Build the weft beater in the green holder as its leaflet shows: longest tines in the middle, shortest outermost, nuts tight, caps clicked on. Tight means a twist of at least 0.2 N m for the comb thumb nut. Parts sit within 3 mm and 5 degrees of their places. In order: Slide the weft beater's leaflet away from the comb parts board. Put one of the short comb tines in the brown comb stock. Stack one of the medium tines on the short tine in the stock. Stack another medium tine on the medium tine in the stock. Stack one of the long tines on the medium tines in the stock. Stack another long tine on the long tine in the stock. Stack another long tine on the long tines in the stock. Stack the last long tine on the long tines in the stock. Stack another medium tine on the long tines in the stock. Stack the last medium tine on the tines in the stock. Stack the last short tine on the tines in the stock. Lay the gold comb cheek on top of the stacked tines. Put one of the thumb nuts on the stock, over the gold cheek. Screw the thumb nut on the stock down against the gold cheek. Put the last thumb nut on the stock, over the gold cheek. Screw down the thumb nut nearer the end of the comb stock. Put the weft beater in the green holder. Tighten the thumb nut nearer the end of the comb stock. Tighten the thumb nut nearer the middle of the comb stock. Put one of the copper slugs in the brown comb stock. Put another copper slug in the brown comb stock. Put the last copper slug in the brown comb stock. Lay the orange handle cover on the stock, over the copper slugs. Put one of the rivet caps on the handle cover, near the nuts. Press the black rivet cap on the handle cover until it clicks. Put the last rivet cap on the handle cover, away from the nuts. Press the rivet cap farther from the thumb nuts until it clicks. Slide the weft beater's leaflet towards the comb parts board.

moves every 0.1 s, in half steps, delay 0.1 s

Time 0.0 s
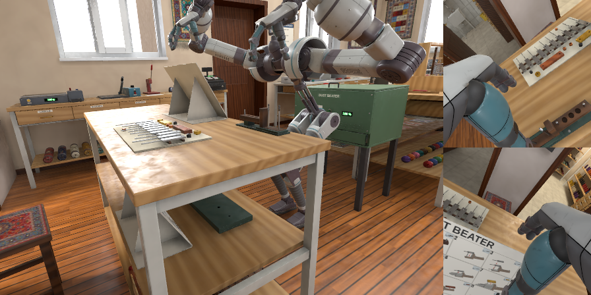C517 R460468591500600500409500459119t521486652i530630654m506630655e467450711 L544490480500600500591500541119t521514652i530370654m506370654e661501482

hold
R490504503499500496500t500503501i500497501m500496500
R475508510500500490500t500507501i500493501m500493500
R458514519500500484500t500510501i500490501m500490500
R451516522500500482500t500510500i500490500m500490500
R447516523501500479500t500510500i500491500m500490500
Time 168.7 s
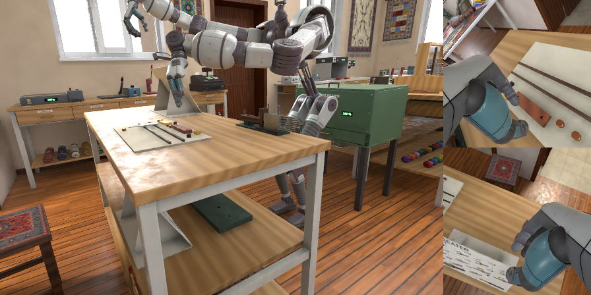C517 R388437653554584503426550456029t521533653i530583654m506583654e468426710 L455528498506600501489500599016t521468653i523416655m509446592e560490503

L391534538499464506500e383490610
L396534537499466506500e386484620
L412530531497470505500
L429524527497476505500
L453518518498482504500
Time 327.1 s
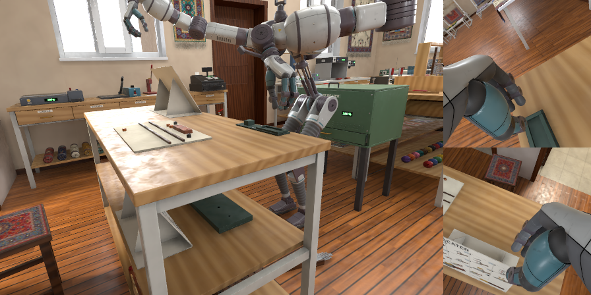C517 R388437653554584503426550456030t521533653i530583654m506583654e468428709 L549531464498600498447500585018t521461653i534422654m509423654e648460479

L500500500500522500500t501488496i499506498m500506498
L500500500500534500500t503475491i498512496m499512495
L501500502501542502500t502479492m499510496
L503500500501546502500t499513505i501495503m501494503
L503500500501546502500m501492504
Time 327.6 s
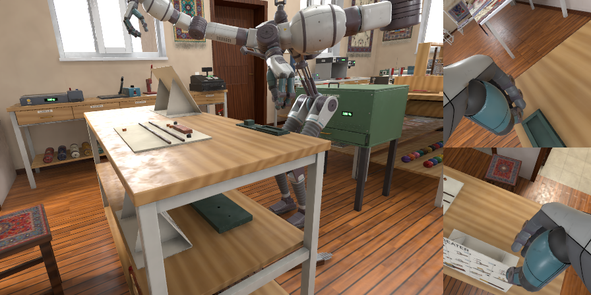C517 R388437653554584503426550456030t521533653i530583654m506583654e468428709 L549531464498600499468500595000t523443648i533431652m508433651e654459480

L502500499500540500500
L500500500498530501500
L500500500500518503500
hold
L500500500
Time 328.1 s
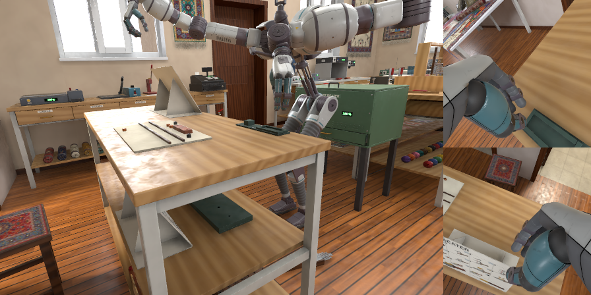C517 R388437653554584503426550456030t521533653i530583654m506583654e468428709 L549531464498600499498501600012t522458653i534426655m509425654e664457483

hold
Lt500501500i500499500
L500500500500498500500t500505500i500496500m500496500
L500500500500496500500t500508500i500492500m500492500
L500500500500492500500
L500498500500488500500
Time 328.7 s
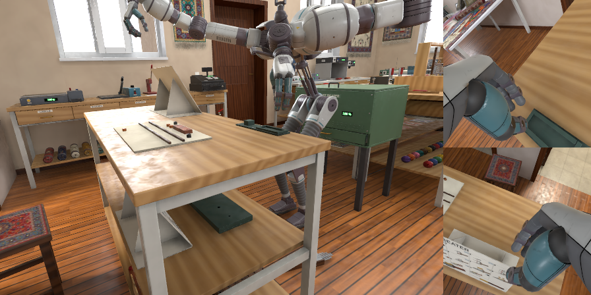C517 R388437653554584503426550456030t521533653i530583654m506583654e468428709 L549531464497600500496500600023t522464653i534420655m509420654e664457483

L500498500500474500500
L497496500500458500500
L497496500499438498500e429506480
L496498501500424497500
L496500498500416497500
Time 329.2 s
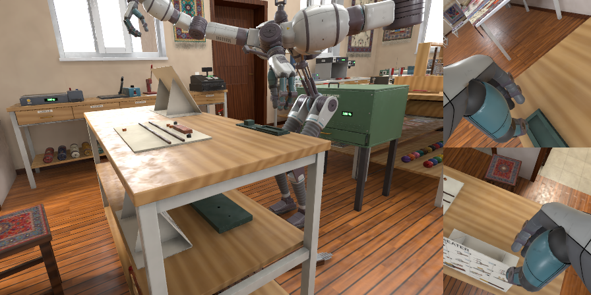C517 R388437653554584503426550456030t521533653i530583654m506583654e468428709 L549530464496600499461500592028t522466653i534418655m509418654e655459481

L497506500500418497500
L497504500499428498500e433506491
L498506501500444497500e445488493
L500502500500468497500
hold
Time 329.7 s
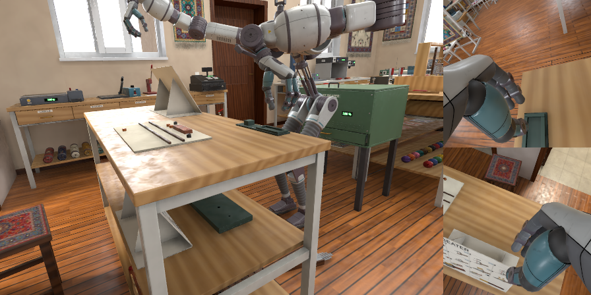C517 R388437653554584503426550456030t521533653i530583654m506583654e468428709 L549531464498600497415500553028t522466653i534418655m509418654e638460478

L501500502499498498500
L500500500
hold
E502502
E514519
E537549
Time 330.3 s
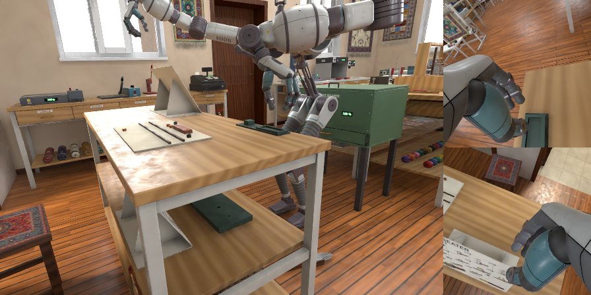C517 R388437653554584503426550456030t521533653i530583654m506583654e468428709 L549531464499600497414501551028t522466653i534418655m509418654e636459477

E563583
E583609
E589617
E579604
E555573
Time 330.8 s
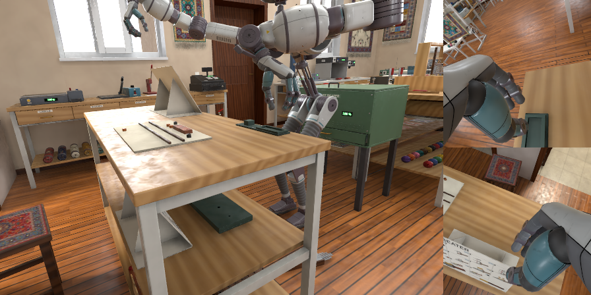C517 R388437653554584503426550456030t521533653i530583654m506583654e468428709 L549531464499600497414501551028t522466653i534418655m509418654e636459477

hold
hold
hold
hold
hold
